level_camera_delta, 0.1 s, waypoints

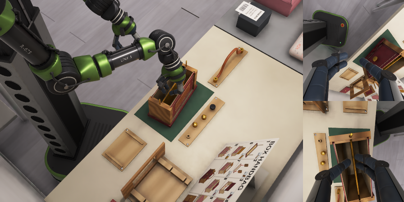R 20 1105 689, -16 99 -3, -82 -11 56, 9, tips 0 -14 145, 12 12 146, -12 12 146. L -133 1060 853, 7 98 -20, 99 -9 -8, 28, tips 0 23 145, 12 -22 146, -12 -22 146. Base. Camera 2039, -4 86 50, 100 4 0

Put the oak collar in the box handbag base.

R501496500500500500502t500499501i500502500m500501500 L500501501500500500501t500499500i500500500m500500500 B500500500
